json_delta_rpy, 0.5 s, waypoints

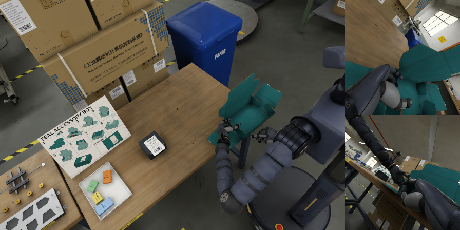R 285 93 796, 60 56 -57, 46 35 82, 0, tips 33 78 94, 29 109 121, 6 40 64, -10 38 59, -22 38 54. L 419 143 885, 0 -99 -13, -95 -4 31, 37, tips 15 -11 125, 15 -83 126, 6 -43 75, -10 -40 66, -22 -39 60. Base. Camera -107 773 2047, 55 -28 -79, -60 -79 -14

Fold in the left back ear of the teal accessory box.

{"right": {"position": {"x": 25.7, "y": 0.6, "z": 9.1}, "rotation": {"roll": 0.0, "pitch": 0.1, "yaw": -0.1}, "thumb": {"thumb_x": 0.0, "thumb_y": 0.1, "thumb_z": -0.1}, "index": {"index_x": -0.2, "index_y": 0.7, "index_z": -0.3}, "middle": {"middle_x": 0.0, "middle_y": 0.0, "middle_z": -0.1}, "ring": {"ring_x": 0.0, "ring_y": -0.3, "ring_z": 0.0}, "little": {"little_x": 0.1, "little_y": 0.0, "little_z": -0.1}}, "left": {"position": {"x": -1.3, "y": 1.3, "z": -10.4}, "rotation": {"roll": 0.3, "pitch": -4.7, "yaw": 0.0}, "grip": 0.43, "thumb": {"thumb_x": 0.0, "thumb_y": 0.1, "thumb_z": 0.0}, "index": {"index_x": -3.5, "index_y": -6.7, "index_z": -1.2}, "middle": {"middle_x": 0.0, "middle_y": 0.0, "middle_z": 0.3}, "ring": {"ring_x": -0.1, "ring_y": 0.7, "ring_z": -0.3}, "little": {"little_x": 0.2, "little_y": 0.7, "little_z": -0.1}}}
